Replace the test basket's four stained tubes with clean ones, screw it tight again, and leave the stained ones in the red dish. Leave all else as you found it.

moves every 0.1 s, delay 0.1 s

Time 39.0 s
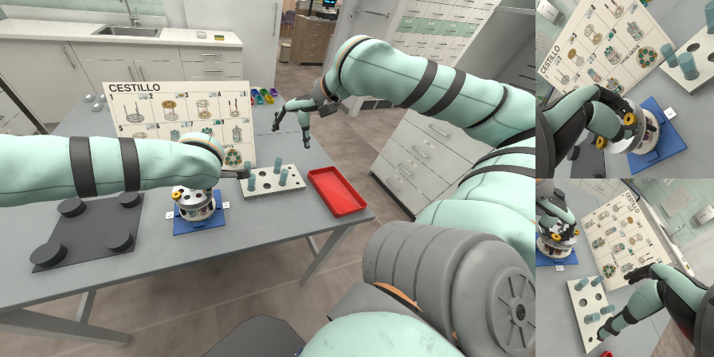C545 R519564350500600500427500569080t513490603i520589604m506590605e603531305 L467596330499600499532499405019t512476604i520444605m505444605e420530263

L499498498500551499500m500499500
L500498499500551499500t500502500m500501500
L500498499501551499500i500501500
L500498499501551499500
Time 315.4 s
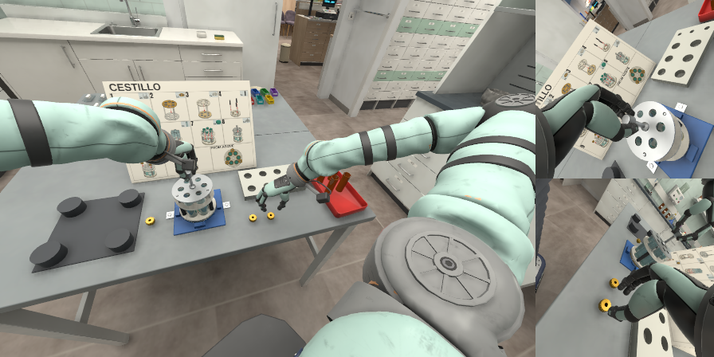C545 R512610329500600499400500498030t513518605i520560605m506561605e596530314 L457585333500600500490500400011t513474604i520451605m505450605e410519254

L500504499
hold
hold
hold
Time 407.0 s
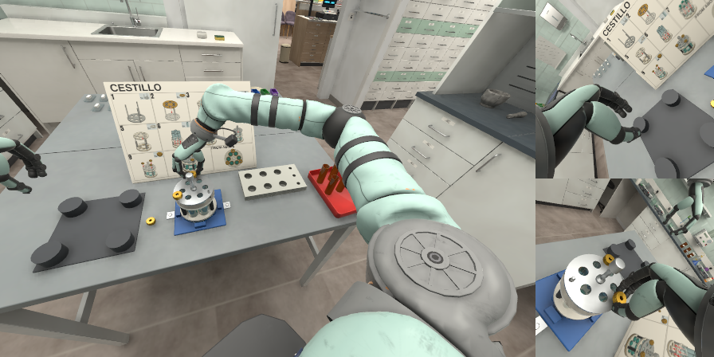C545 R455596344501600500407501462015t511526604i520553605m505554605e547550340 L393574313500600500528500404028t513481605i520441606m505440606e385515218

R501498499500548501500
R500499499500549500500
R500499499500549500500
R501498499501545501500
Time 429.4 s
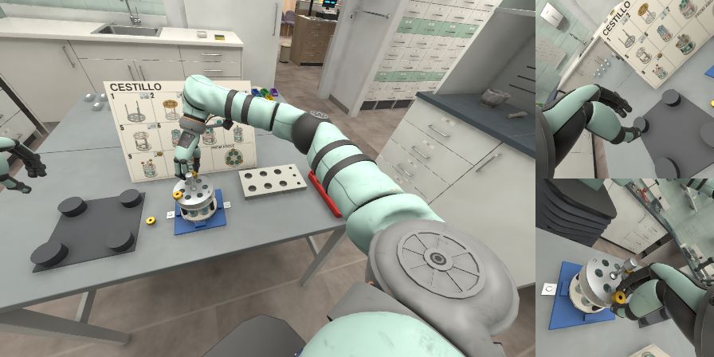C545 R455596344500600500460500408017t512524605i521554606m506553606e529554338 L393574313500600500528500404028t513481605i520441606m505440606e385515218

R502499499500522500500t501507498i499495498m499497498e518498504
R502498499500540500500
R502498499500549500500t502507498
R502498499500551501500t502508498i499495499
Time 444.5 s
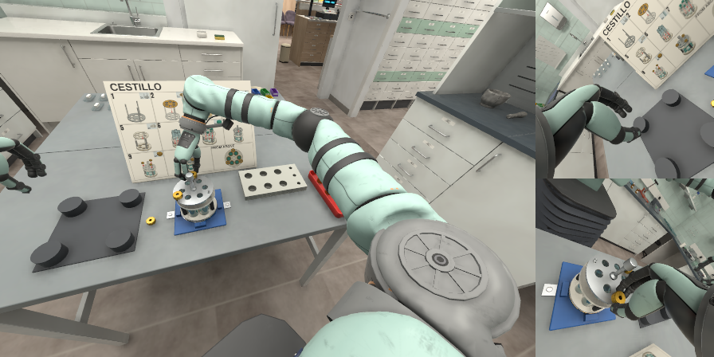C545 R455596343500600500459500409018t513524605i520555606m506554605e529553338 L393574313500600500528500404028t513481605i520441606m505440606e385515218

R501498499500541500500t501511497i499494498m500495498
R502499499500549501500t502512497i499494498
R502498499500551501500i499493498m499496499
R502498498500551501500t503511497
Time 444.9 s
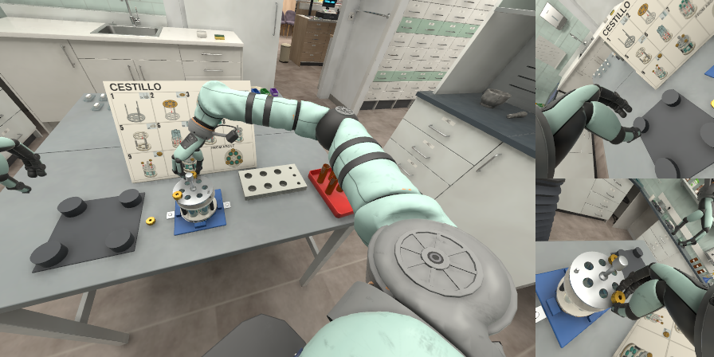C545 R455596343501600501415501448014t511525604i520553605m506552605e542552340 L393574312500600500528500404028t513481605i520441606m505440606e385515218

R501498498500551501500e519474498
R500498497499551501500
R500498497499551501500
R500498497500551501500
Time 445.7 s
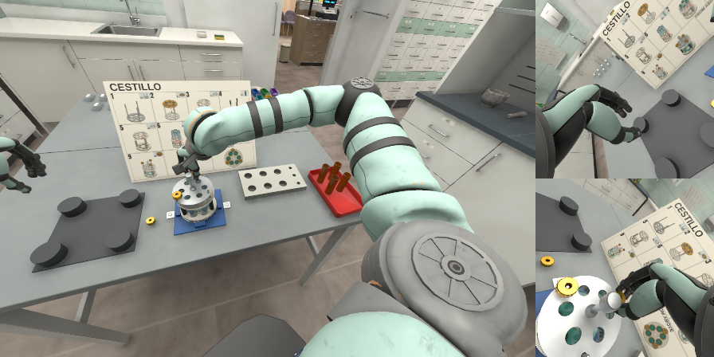C545 R455596343499600500429500570014t511526604i521553606m505552605e545537339 L393574313500600500528500404028t513481605i520441606m505440606e385515218

hold
Rt502506499i499496499m500498499
R500498498500495500500t499500500i500499500m500500501
R500498498500477499500t500499500i500501500m500501500
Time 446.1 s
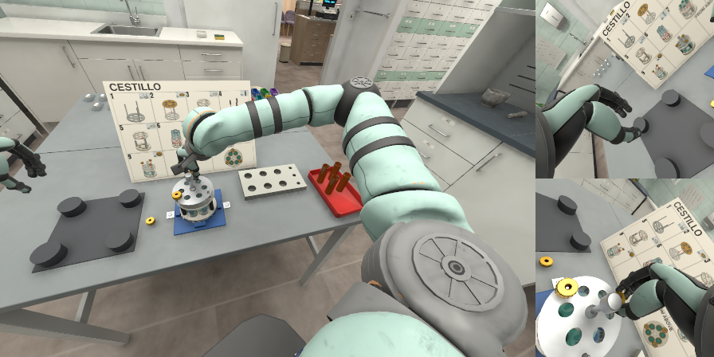C545 R455596343500600500428500570015t511525605i520553606m505552605e545537339 L393574313500600500528500404028t513481605i520441606m505440606e385515218

R500499499500459499500t500499500i500502500m500502500
R501499499500451500500t501498500i500503500m500502500
R501498500500450501500t500498500i500503500m500502500
R500498501500450501500
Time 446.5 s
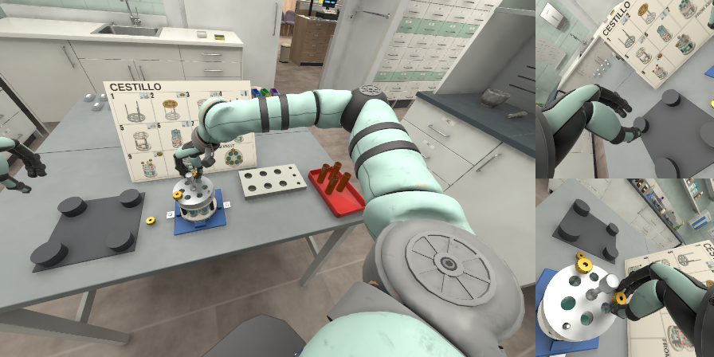C545 R455596343501600500401501516020t511523605i521556606m505555606e551540339 L393574313500600500528500404028t513481605i520441606m505440606e385515218

R500499500500449501500t500499500m500502500
R500499499499449500500t501500500
R500499499499449500500t502500500
R500499498500449500500m501500500
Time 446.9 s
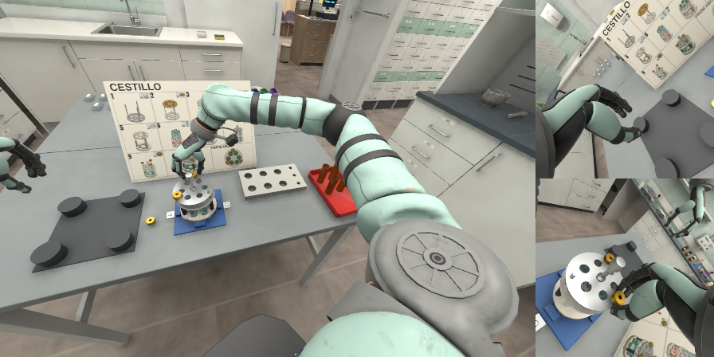C545 R455596344500600500418500443022t511522605i521557606m505557606e545549340 L393574313500600500528500404028t513481605i520441606m505440606e385515218

R500499498500453500500
R500498498500470499500
hold
R502499498501498499500
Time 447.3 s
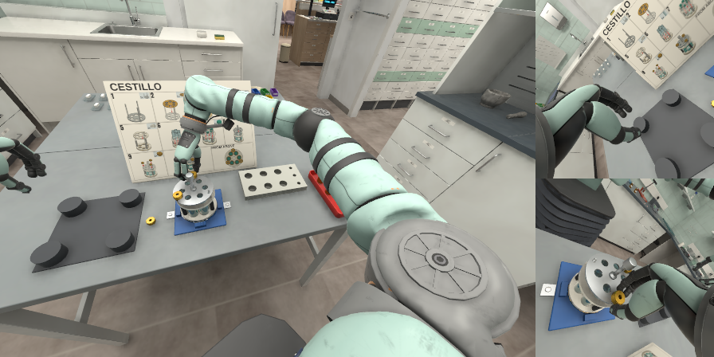C545 R455596343499600499460499408022t512522605i521557606m505557606e530553338 L394574312500600500528500404028t513481605i520441606m505440606e385515218

R502499499
Rt500503500i499496500m500496500
Ri499498499m500498499
R501498499500501500500t501507499i499496499m500496499
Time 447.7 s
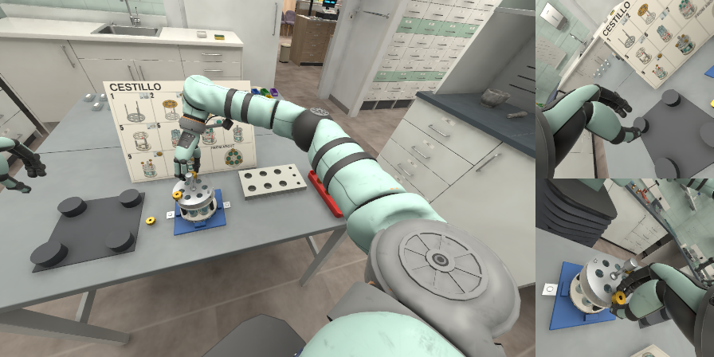C545 R455596343500600500461500408019t512523605i520556606m505555606e529553338 L393574313500600500528500404028t513481605i520441606m505440606e385515218

R501498499t500504500i500499500
R501498499500504500500t500504499i500497500
R501498499500522500500t501507498i500495499m500496499
R501499499500541500500t501510497i499494498m500495498
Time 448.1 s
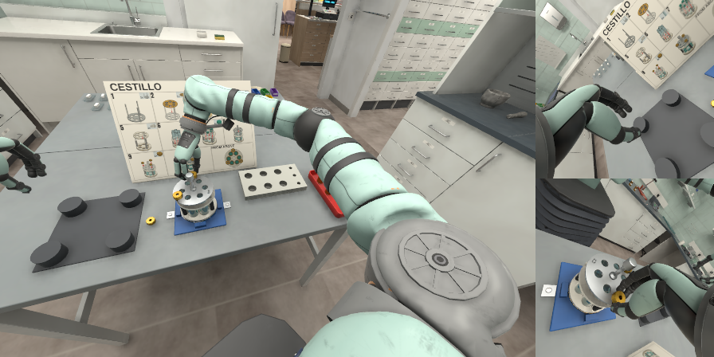C545 R455596343500600500453500412017t512525605i520555606m506554605e530553338 L393574312500600500528500404028t513481605i520441606m505440606e385515218

R502499499500549500500
R502498498500551500500t503511497i499494499m499495499
R501498498500551501500
R501498498500551501500i499493498m500495498
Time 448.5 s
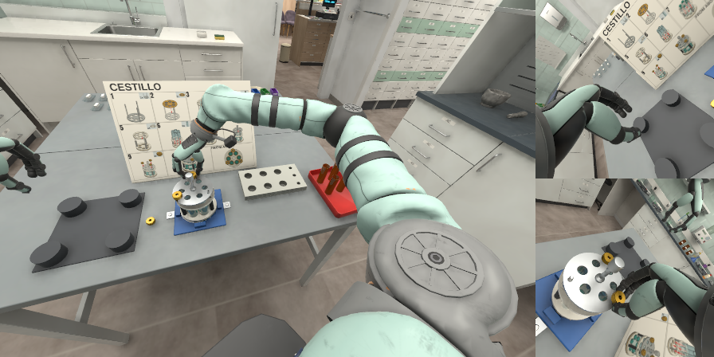C545 R455596343501600500406501466014t511526604i520554605m505552605e546550340 L393574312500600500528500404028t513481605i520441606m505440606e385515218

R501498497500551501500
R500498497500551501500
R500498497500551501500
R499498497501547500500
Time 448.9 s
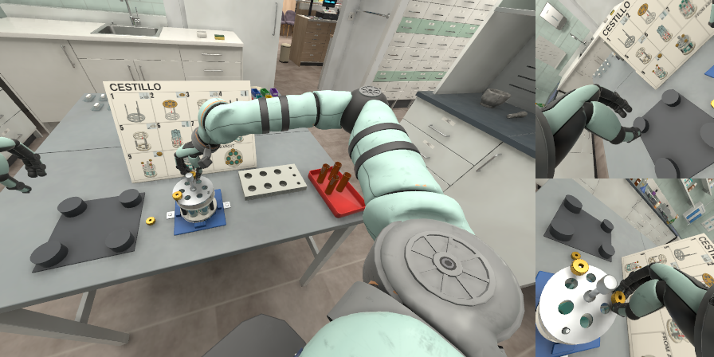C545 R455596343501600499409501541014t511526604i520553605m506551605e551540339 L393574313500600500528500404028t513481605i520441606m505440606e385515218

R499498498501529500500
R499498498501510501500
hold
Rt505511497
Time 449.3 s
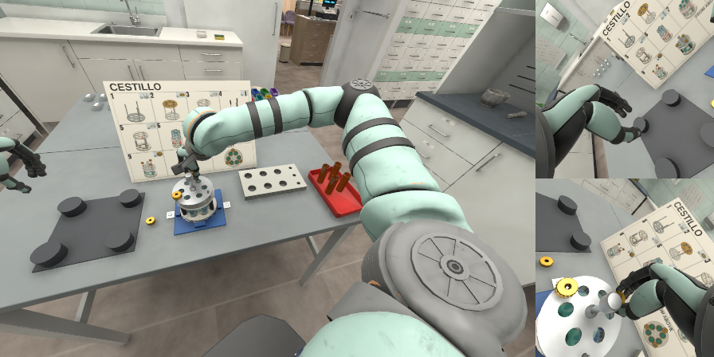C545 R455596343499600500429500570014t511526604i520553605m506552605e545538339 L393574313500600500528500404028t513481605i520441606m505440606e385515218

Rt504509498i499496499m500497499
Rt501503500i500499500m500499500
R499498498500495499500t500499500i500501500m500501500
R500498498500477499500t500499500i500501500m500501500
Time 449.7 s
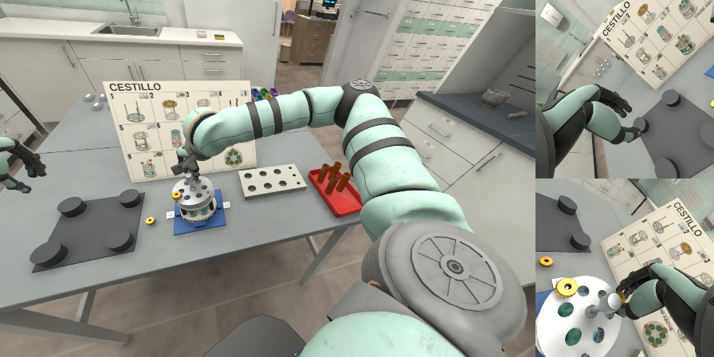C545 R455596343500600500428500569016t511525605i520554605m506552605e545538339 L393574313500600500528500404028t513481605i520441606m505440606e385515218

R500499498500459500500t500499500i500502500m500502500
R501499499500451500500t500498500i500503500m500502500
R501498500500450500500i500502500
R500498501500450501500m500501499
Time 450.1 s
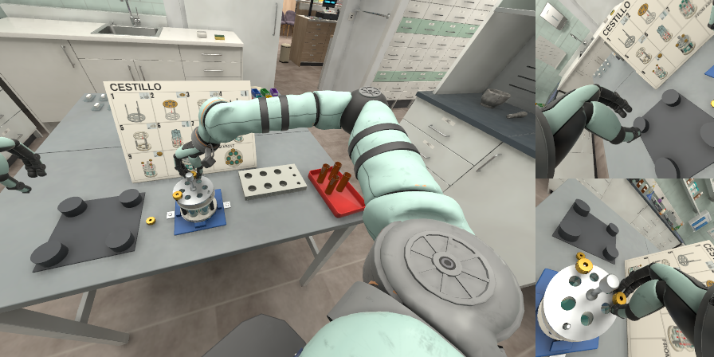C545 R455596343501600500401501516021t511522605i520556605m506555606e551541339 L393574313500600500528500404028t513481605i520441606m505440606e385515218

R500499500499450501500
R500499499499449500500t501500500m500501500
R500499499499449500500t502500500
R500499498500449500500
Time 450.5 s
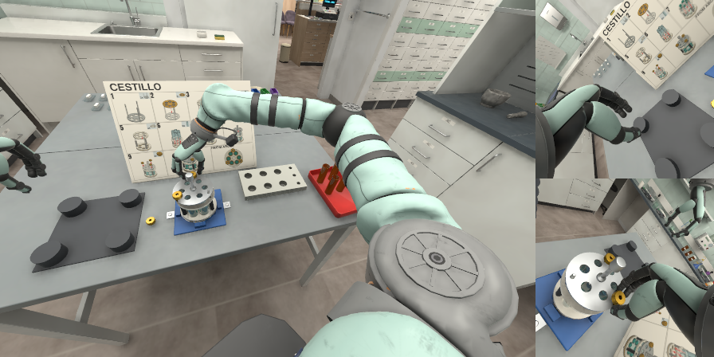C545 R455596344500600500418500443022t511522605i520557605m506556605e545549340 L393574313500600500528500404028t513481605i520441606m505440606e385515218

R500499498500452500500
R500498498500470500500
hold
R501499498501498499500
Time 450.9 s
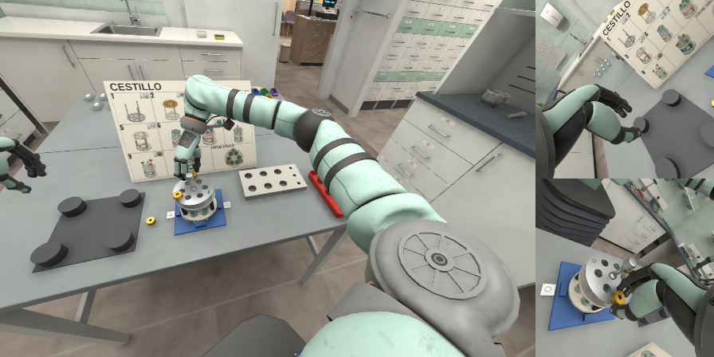C545 R455596343499600499460499408022t512522605i520557605m506556605e530553338 L394574312500600500528500404028t513481605i520441606m505440606e385515218

hold
hold
Rt500504500i500497500m500497500
R501498499500501499500t500506500i500495500m500495500
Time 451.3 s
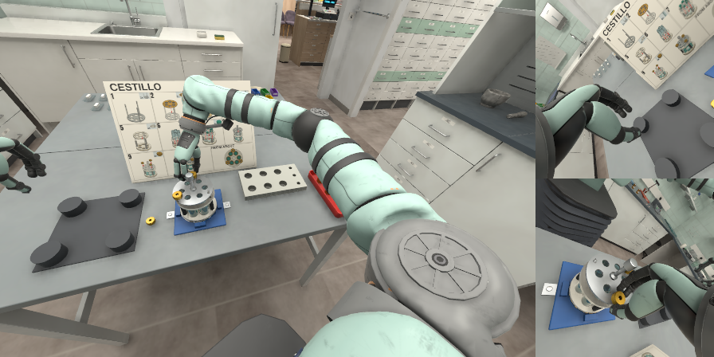C545 R455596343499600500461500408022t512522605i520557605m506556605e529553338 L393574313500600500528500404028t513481605i520441606m505440606e385515218

Rt500503500i499499500m500499500
R501498499500504500500t501506498i499498499m500499499
R501499499500522500500t501510496i499496498m500497498
R501499499500541500500t501511496i499494498m500496498
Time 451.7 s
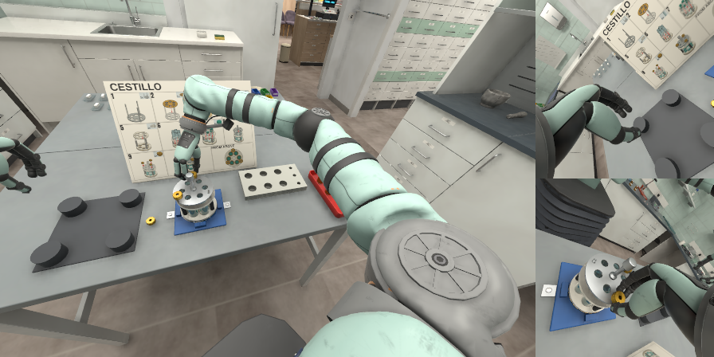C545 R455596343501600500453500411016t512525605i520555605m506554605e530553338 L394574312500600500528500404028t513481605i520441606m505440606e385515218

R502498498500549501500t501509498i499495499
R502498498500551501500t502510498
R501498499500551501500
R500498498500550501500
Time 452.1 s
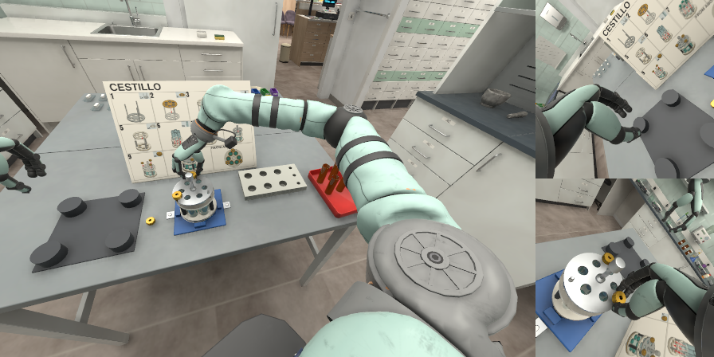C545 R455596343501600500406501466015t511526604i520554605m506553604e546550340 L393574312500600500528500404028t513481605i520441606m505440606e385515218

R500498498500550500500
R500498498500551500500
R500498498500551501500
R499497498501548501500e477486499
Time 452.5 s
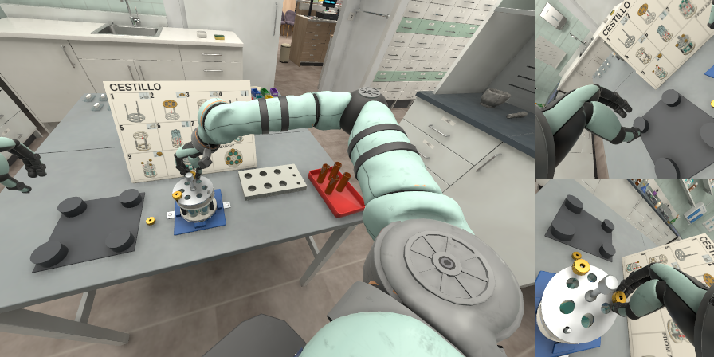C545 R455596343501600499409501541015t511526604i520554605m506554604e551541339 L393574313500600500528500404028t513481605i520441606m505440606e385515218

R499497498501530500500
R499497499501510500500
R500498499501502500500t504510497m499496499
hold
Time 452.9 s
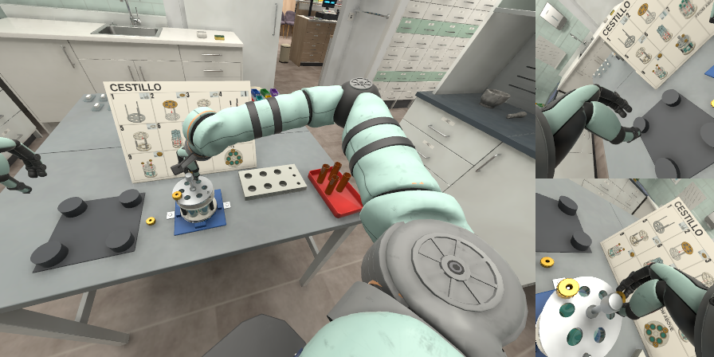C545 R455596343500600499429500570015t511526604i520554605m506554604e545537339 L393574313500600500528500404028t513481605i520441606m505440606e385515218

hold
R500498499500499500500t503507498i500496499m500497499
R500498499500495500500t501502500i500499500m500499500
R500498499500477499500t499500500i500501500m500501500
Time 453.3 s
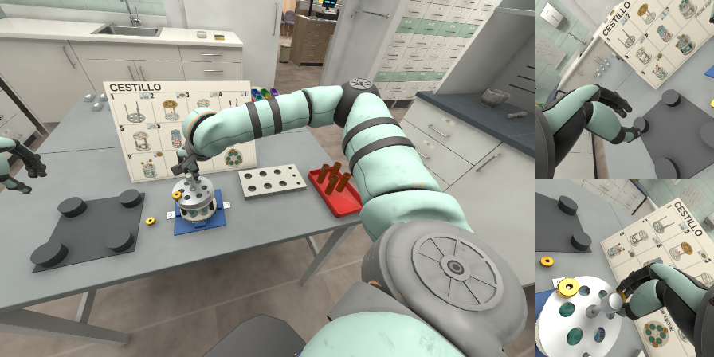C545 R455596343500600500428500569015t512526604i520554605m505553605e545537339 L393574313500600500528500404028t513481605i520441606m505440606e385515218

R500498499500459499500t500499500m500502500
R501498499500451500500t500499500i500502500m500502500
R501498500500450501500t500499500i500503500m500502500
R500499501500450501500i500502500
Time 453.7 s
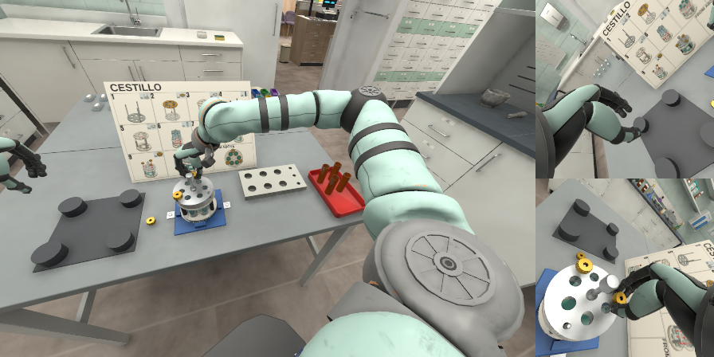C545 R455596343502600500401501516019t512524605i520556605m505556605e550540339 L393574313500600500528500404028t513481605i520441606m505440606e385515218

R499499500499449501500t500498500
R500499499499449501500m501500500
R500499498499449500500t501499500i500499500
R500498498500449500500
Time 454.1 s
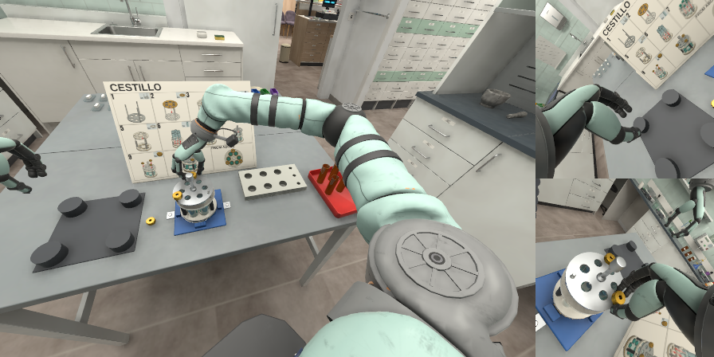C545 R455596344500600500418500443022t512522605i520557605m505557605e545549340 L393574313500600500528500404028t513481605i520441606m505440606e385515218

R500498498500453500500
R500498498500470499500
hold
hold
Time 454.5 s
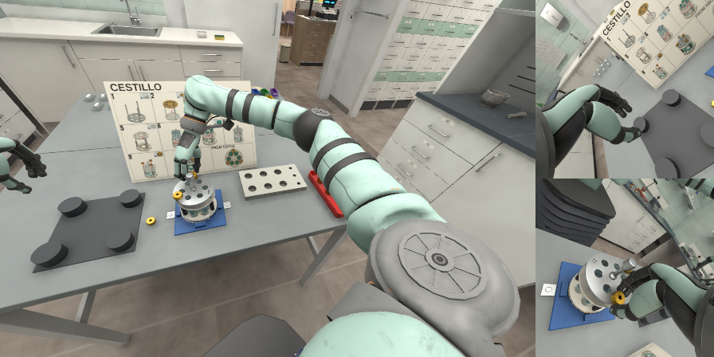C545 R455596343499600499460499408022t512522605i520556605m506557605e530553338 L393574313500600500528500404028t513481605i520441606m505440606e385515218

hold
hold
hold
Rt500505500i500495500m500495500
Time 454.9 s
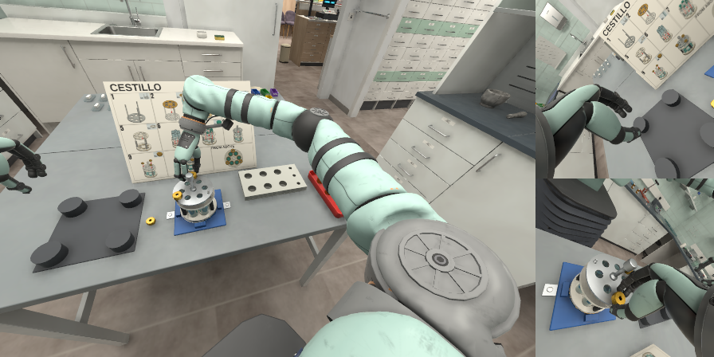C545 R455596343500600500460500408022t512522605i520556605m506557605e529553338 L393574313500600500528500404028t513481605i520441606m505440606e385515218

hold
Rt500502500i500499500m499500500
R501499499500504500500t501505498i499498499m500500499
R501499499500522500500t501510497i499496498m500498498
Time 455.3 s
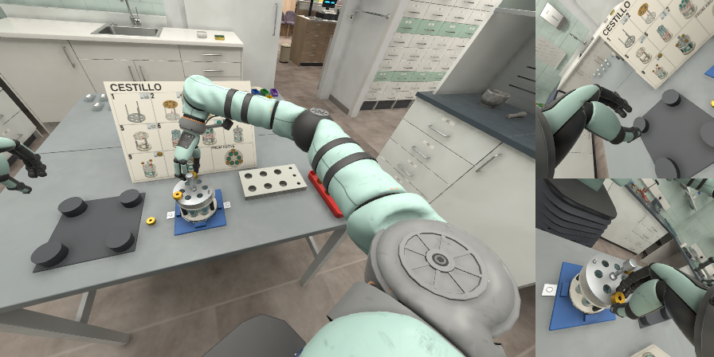C545 R455596343500600500459500409018t512524605i520554606m505554605e529553338 L393574313500600500528500404028t513481605i520441606m505440606e385515218

R501499499500541500500t501511496i499495498m500496498
R502498499500549501500t502511497
R502498498500551501500i499495499
R501498498500551501500i499494499
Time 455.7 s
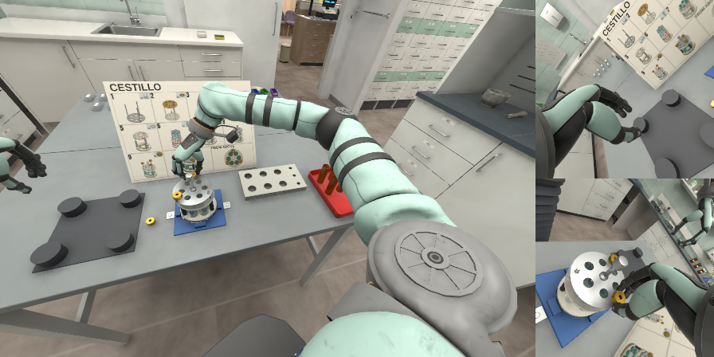C545 R455596343501600500414501448015t511526604i520554605m505553604e542552340 L393574312500600500528500404028t513481605i520441606m505440606e385515218

R500498498500551501500
R500498498500551500500
R500498498500551500500
R499498498500551501500
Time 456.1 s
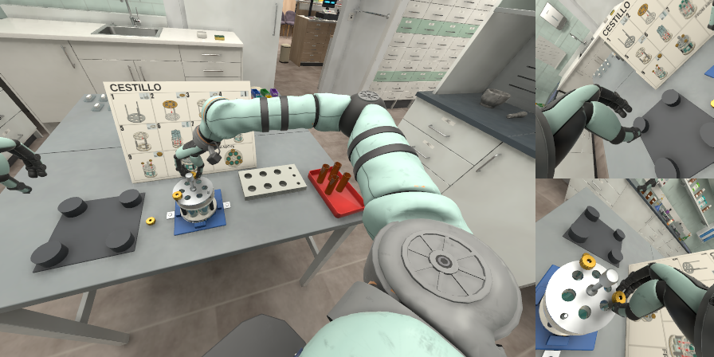C545 R455596343501600499403501523015t511526604i520554605m505553604e551543339 L393574313500600500528500404028t513481605i520441606m505440606e385515218

R499498498501547501500
R499497499501529500500
R499497499501511500500
R500498499t505510497m500496499
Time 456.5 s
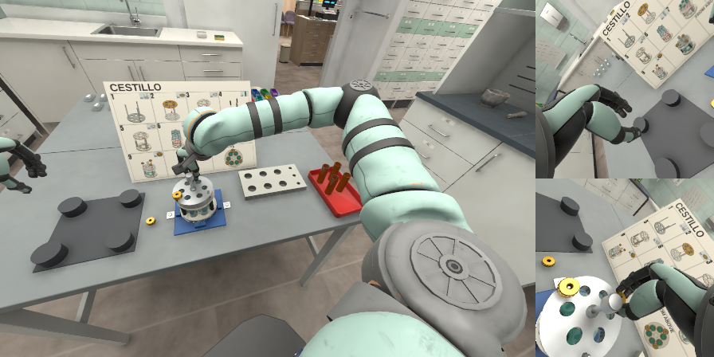C545 R455596343500600499429500570015t511526604i520553605m505554604e545538339 L393574313500600500528500404028t513481605i520441606m505440606e385515218

hold
Rt503508498i499496499m500497499
R500498499500499500500t500503500i500499500m500499500
R500498499500495500500t499500500i500501500m500501500
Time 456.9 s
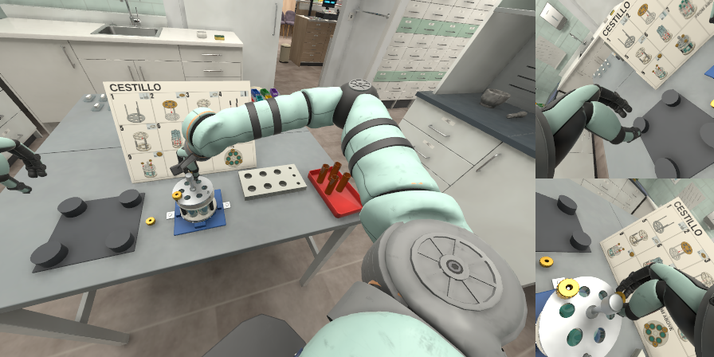C545 R455596343500600500429500570015t512525604i520553605m505553604e545538339 L393574313500600500528500404028t513481605i520441606m505440606e385515218

R500498499500477500500t499499500i500501500m500502500
R501499499500459499500t500499500i500502500m500503500
R502499499500451500500
R501499500500449501500
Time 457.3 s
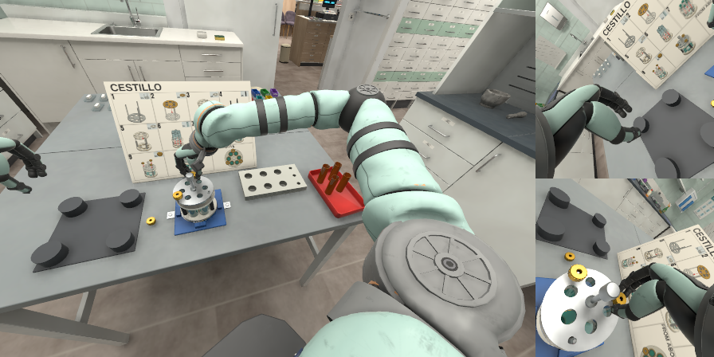C545 R455596343501600500406502535020t511523605i520555606m505556605e549540339 L393574313500600500528500404028t513481605i520441606m505440606e385515218

R500499501500449501500t500499500i500501500m500499500
R500498500500450501500t501499500
R500498499499450500500
R500499499499449500500
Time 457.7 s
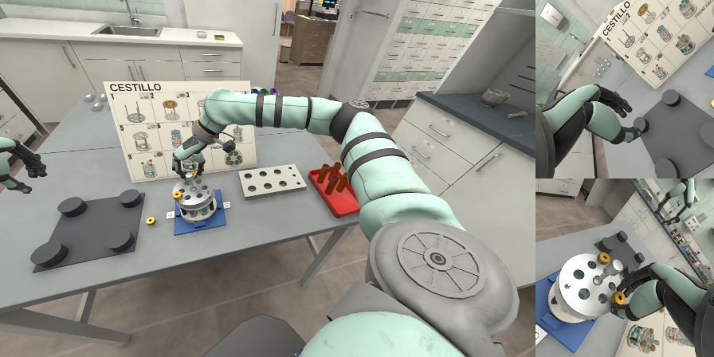C545 R455596344500600501408501460021t511523605i520556606m505556605e548547340 L393574313500600500528500404028t513481605i520441606m505440606e385515218

R500499498499449500500m500501500
R500499498500452500500
R500499498500470500500
Rt501499500
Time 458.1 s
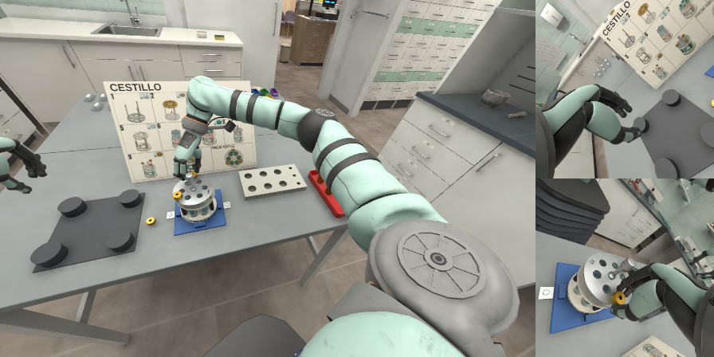C545 R455596343499600499457499410021t512522605i520557606m505557605e532553339 L393574313500600500528500404028t513481605i520441606m505440606e385515218

R501499498501498499500
R502498499
hold
hold
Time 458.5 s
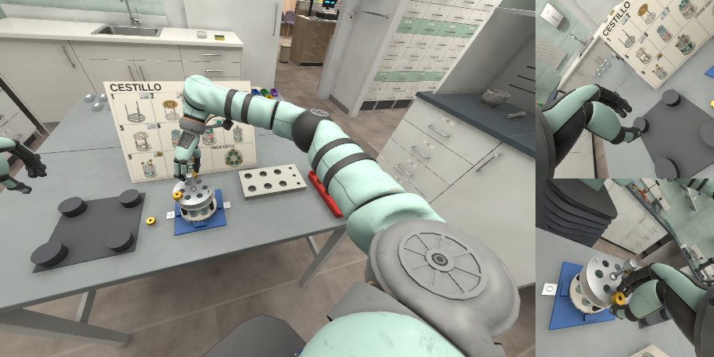C545 R455596343500600500461500408022t512522605i520557606m505557605e529553338 L393574313500600500528500404028t513481605i520441606m505440606e385515218

hold
Rt500506500i500495500m500496501
hold
R501499499500501500500m500495500
Rt501503499i499497499m500500499
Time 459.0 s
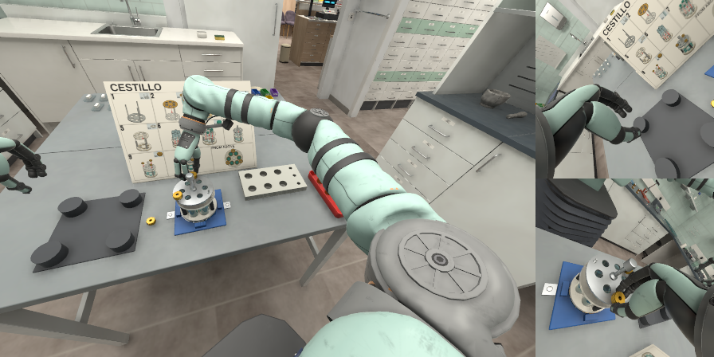C545 R455596343500600500460500408017t512524605i520554606m505554606e529553338 L393574313500600500528500404028t513481605i520441606m505440606e385515218

Rt501508497i499496498m500498498
R501499499500504500500t501511496i499494498m500497498
R501498499500521500500
R501498499500538500500t502511497i499493498m500496499
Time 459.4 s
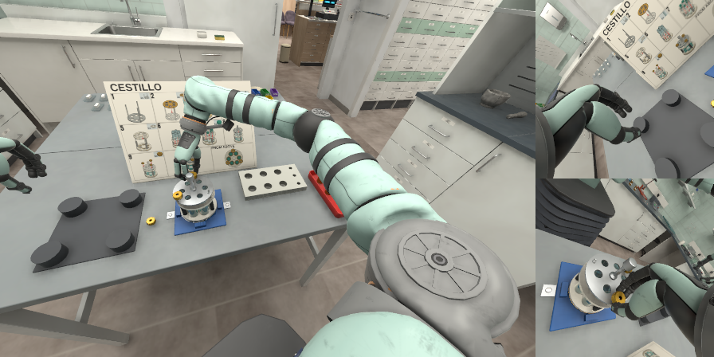C545 R455596343500600500453500411015t512525604i520554605m506553605e530553338 L393574313501600500528500404028t513481605i520441606m505440606e385515218

R502498498500546500500t502509498i499494498m500497499
R501498498500548501500t503510498i499493498
R501498498500548501500
R501498498500547501500t504511497
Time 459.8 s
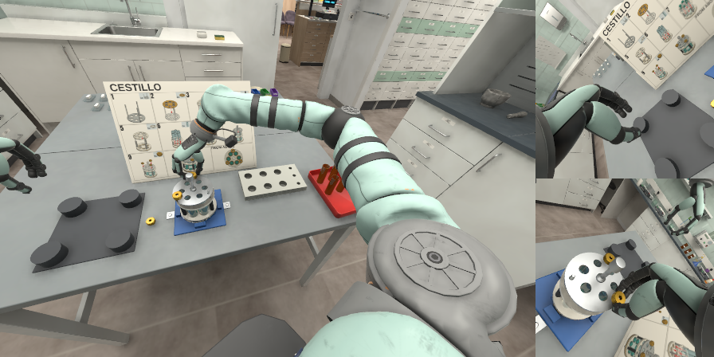C545 R455596343501600500408501461015t511526604i521553605m506553605e545551340 L393574313500600500528500404028t513481605i520441606m505440606e385515218

R500498498500547501500
R500498498500544501500
R499497498500528501500
Rt505510497m499496499e496495500
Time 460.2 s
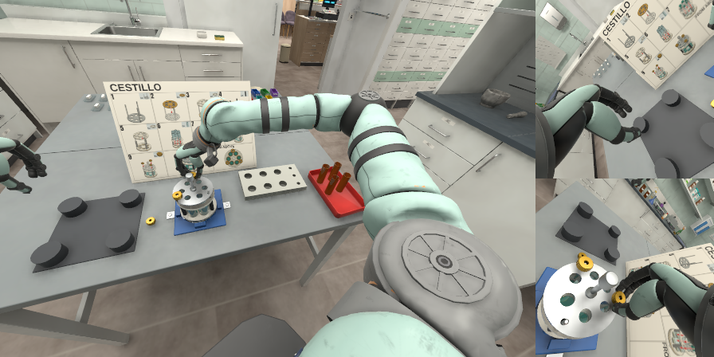C545 R455596343500600500403500525015t511526604i521553605m506553605e551542339 L393574313500600500528500404028t513481605i520441606m505440606e385515218

hold
hold
Rt504508498i499495499m500498499
R500498498500496500500t501503500i500498500m501500500
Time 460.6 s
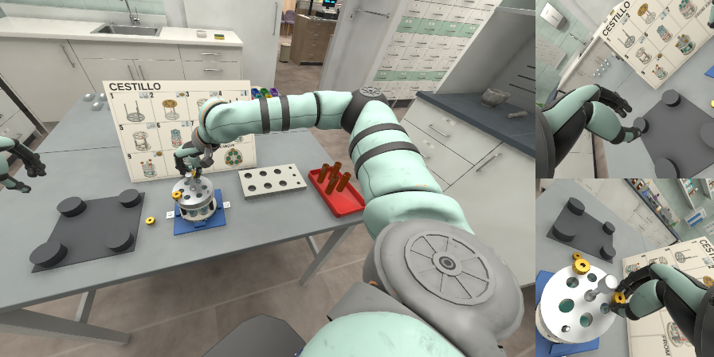C545 R455596343500600500404500529014t511525604i521553605m505552605e551541339 L393574312500600500528500404028t513481605i520441606m505440606e385515218

R500498498500480500500t499500500i500501500m500501500
R500498499500465500500t500499500i500502500m500502500
R500499499500459500500t500498500i500502500m500502500
R500499499500458500500i500502500m500502500
